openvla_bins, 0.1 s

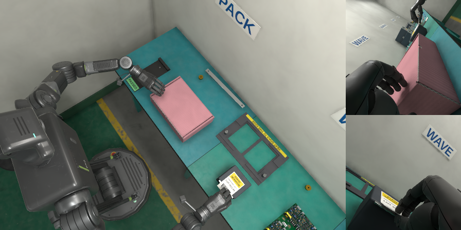R 239 358 1104, 57 -14 81, 57 -63 -52, 0, tips 15 39 124, 21 53 125, 4 53 126, -12 51 122, -28 50 109. L -84 -130 1288, 58 38 72, -52 -50 69, 48, tips 15 -16 124, 21 -78 125, 4 -78 125, -12 -79 122, -27 -80 110. Base. Camera 1244, 1 -35 -94

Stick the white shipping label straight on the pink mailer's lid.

128 126 122 128 128 128 0 128 128 128 128 128 128 128 128 127 128 128 127 128 128 128 128 128 128 128 128 128 120 128 128 128 128 128 128 128 128 128 128 128 128 128 128 128 128 128 128
